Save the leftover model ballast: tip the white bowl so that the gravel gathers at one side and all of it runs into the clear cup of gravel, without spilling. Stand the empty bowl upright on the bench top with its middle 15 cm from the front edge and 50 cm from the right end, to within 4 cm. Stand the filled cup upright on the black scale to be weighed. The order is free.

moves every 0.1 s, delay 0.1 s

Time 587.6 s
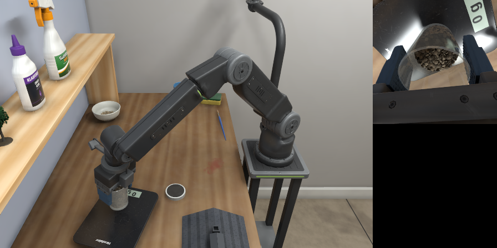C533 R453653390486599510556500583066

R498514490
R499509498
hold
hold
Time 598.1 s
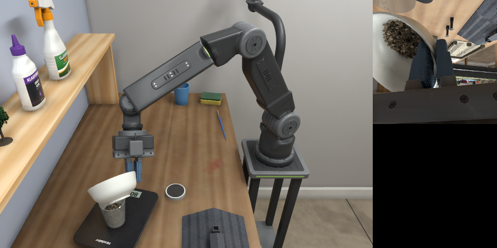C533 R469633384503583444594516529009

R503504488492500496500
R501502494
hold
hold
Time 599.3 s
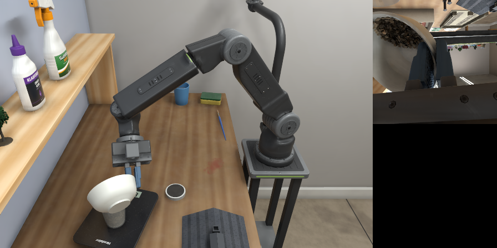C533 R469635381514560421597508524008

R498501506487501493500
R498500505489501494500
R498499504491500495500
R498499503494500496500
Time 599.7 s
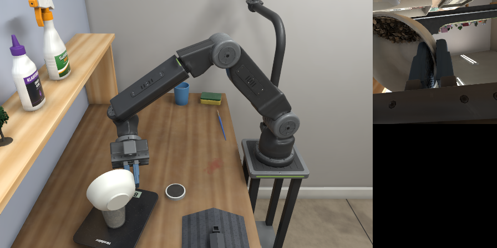C533 R468635384518545413597504522008

R498499502495500497500
R499499502496500497500
R499499502496500498500
R499499502497500498500
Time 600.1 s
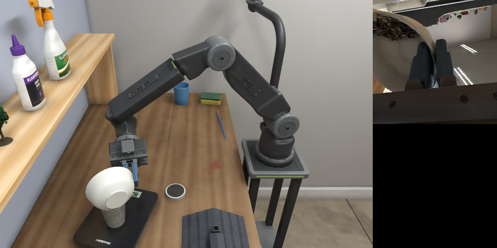C533 R467635384520539410597501522008

R499500502497500499500
R499500501497500499500
R500500501498500499500
R500499501498500498500
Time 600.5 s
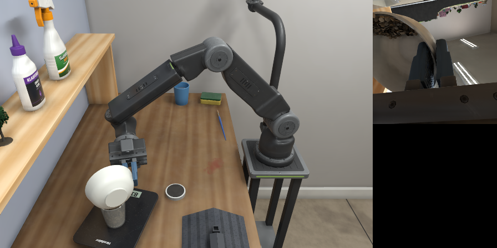C533 R467635385521535409597500522008

R499499501498500498500
R499499501498500499500
R499499501498500499500
R500500501498500499500
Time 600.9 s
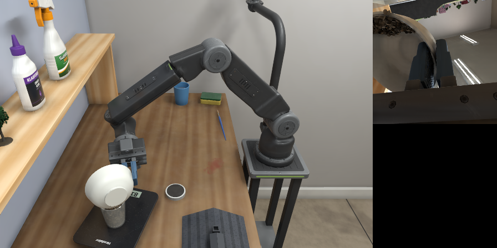C533 R467635386522532408597499522008

R499500501498500499500
R499500501497500499500
R499499502
R500499502498500499500
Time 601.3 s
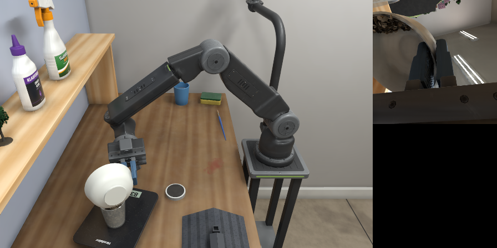C533 R467635386522528407597498522008

R500499501498500499500
R499500501498500498500
R499500501498500499500
R500500501498500499500
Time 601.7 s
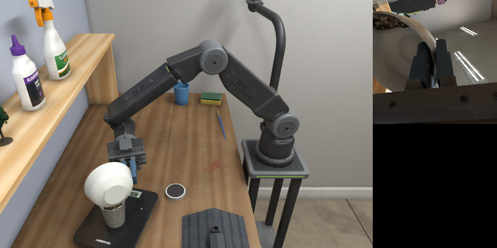C533 R466634387522525406597497522008

R500500501497500499500
hold
R499499501498500499500
R499499501498500498500
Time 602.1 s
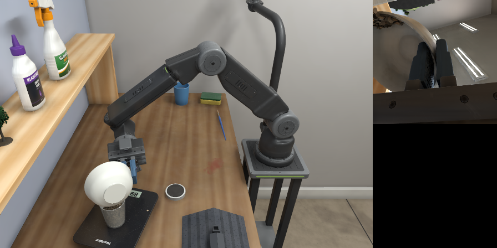C533 R466634387523522405597496523008

R499500502498500498500
R499500502497500499500
R499499501497500499500
R499499501497500499500
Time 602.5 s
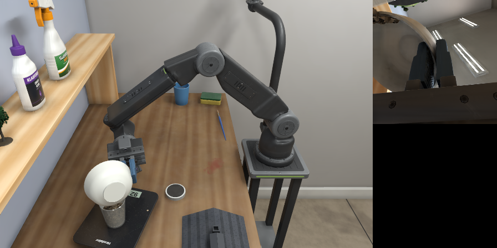C533 R466634388523518404597495523008

R499500501497500498500
R499500502497500498500
R499500502496500498500
R498499503495500498500
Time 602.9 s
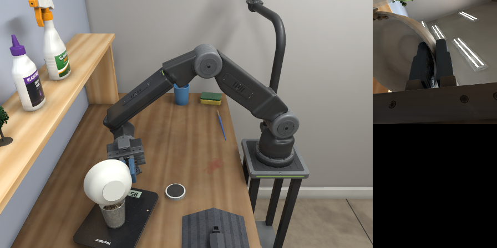C533 R465634388524513404597493523008

R498499503495500497500
R498500503495500496500
R498500504494500496500
R498500504494500497500
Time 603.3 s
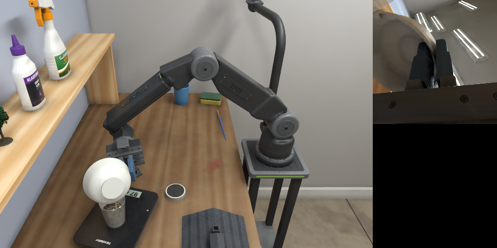C533 R464634390524504403597491524008

R499500503494500497500
R499500502496500498500
R499500501497500498500
hold
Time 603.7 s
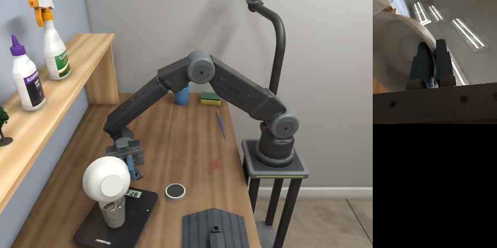C533 R464634391524497403596489524008

R500500500
hold
hold
R501498499502500502500
R502496497505500503500
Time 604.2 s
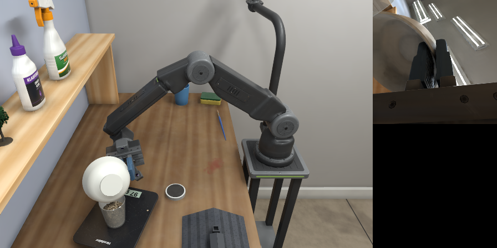C533 R464634391524498403596489524008

R503493496509500506500
R505491496512499508500
R508493501512497511500
R511496508512495514500
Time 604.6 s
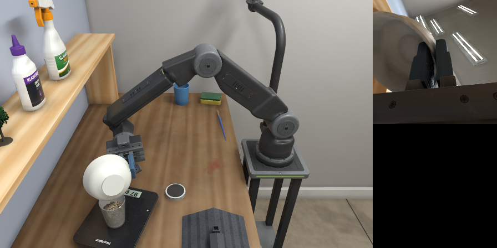C533 R466631390525515404597496525008

R513502517510493516500
R515506524507491516500
R516509528505490516500
R516509529505490517500
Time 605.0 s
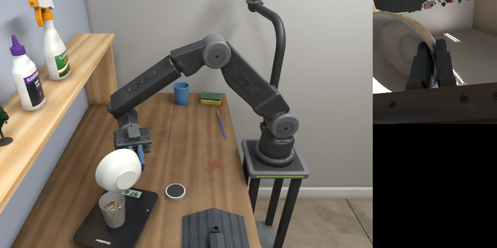C533 R472633399530532410592515536008

R516510529505490517500
R515510529505490516500
R515510529506489516500
R515510529506489516500
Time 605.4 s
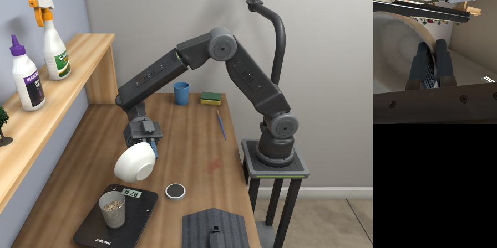C533 R479637411533547418580532551008

R516510529505490517500
R515510529505490517500
R515510529505490516500
R515510529505490516500
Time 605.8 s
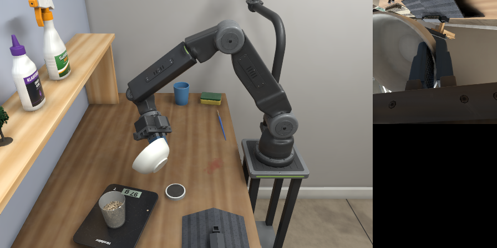C533 R485641423532561427562545564008

R515510529505490516500
R514510529506489516500
R514509529506489516500
R514509529505490517500
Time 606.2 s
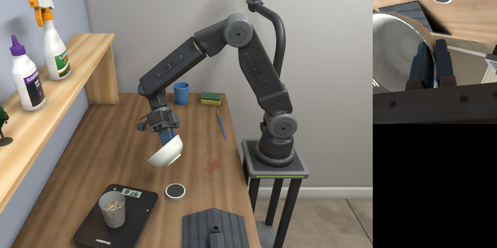C533 R491645434527571436543551575008

R514509529505490517500
R514510529506490516500
R513509529506490516500
R513509529505490516500
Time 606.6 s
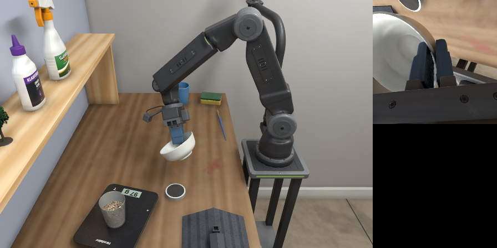C533 R498649447516583446515552584008

R514509529505490517500
R514509529505490517500
R513509529506489516500
R512509528506489516500
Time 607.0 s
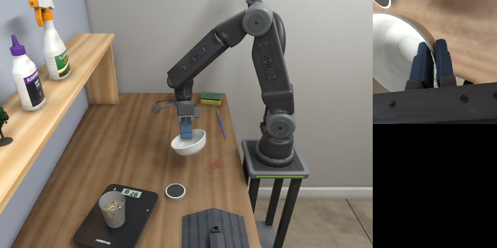C533 R503653459502589454490546588008

R512511526505490516500
R510514523505490516500
R506518516505491514500
R503520509504493512500
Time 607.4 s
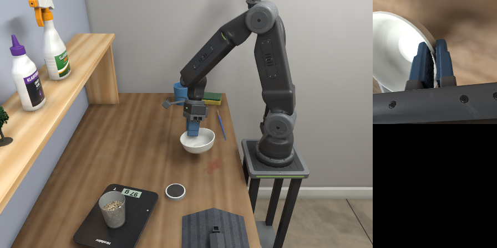C533 R507659469488591460468535588008

R501519503503495509500
R500516501502496506500
R500512500
R500509500
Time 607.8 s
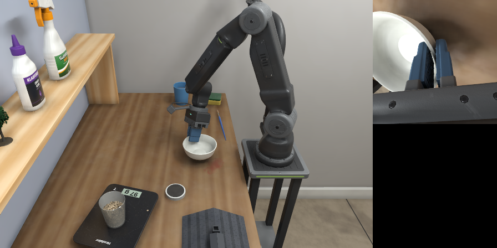C533 R508666470482591462460529587008

R500505500
hold
hold
R500500500500500500520
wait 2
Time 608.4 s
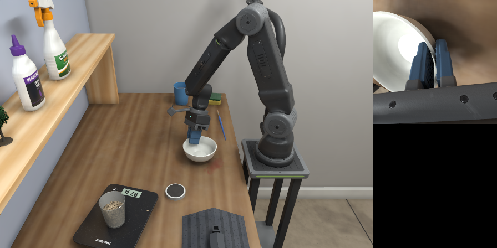C533 R508667470482590461460529587008

hold
hold
hold
R500497501
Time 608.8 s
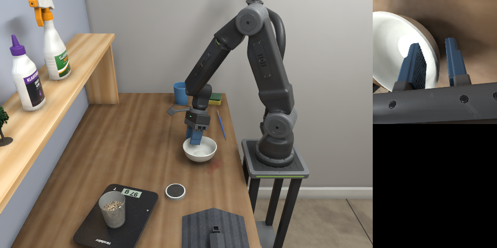C533 R508667470482591462460529587028

R500492502
R501483505
R502474507
R502466507500500500540
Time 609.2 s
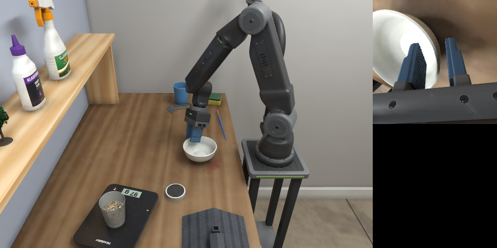C533 R508663471482591462460529587028

R501460507500500500540
R501459505500500500540
R500462502500500500540
R500470500500500500540
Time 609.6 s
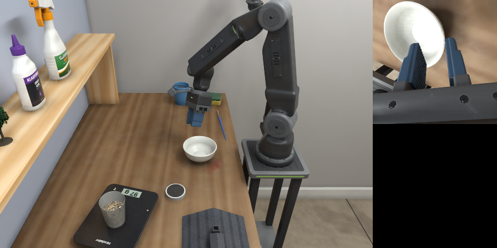C533 R509646474482591462460529587036

R500479500500500500540
R500488500500500500540
R500494500500500500536
hold
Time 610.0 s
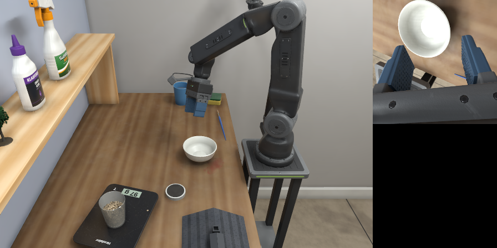C533 R509638474481591462460528587072

hold
hold
hold
hold
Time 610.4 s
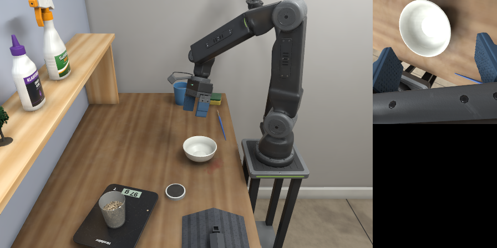C533 R509638474482591462460529587094

hold
hold
hold
hold
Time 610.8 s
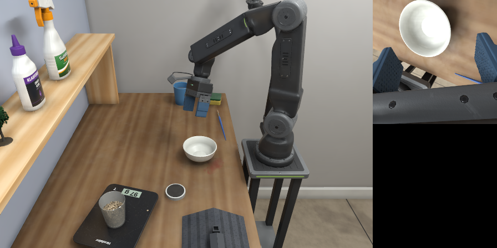C533 R509638474482591462460529587094

hold
hold
hold
hold
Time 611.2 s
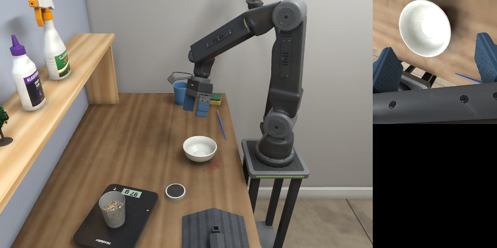C533 R509638474482591462460529587094

done
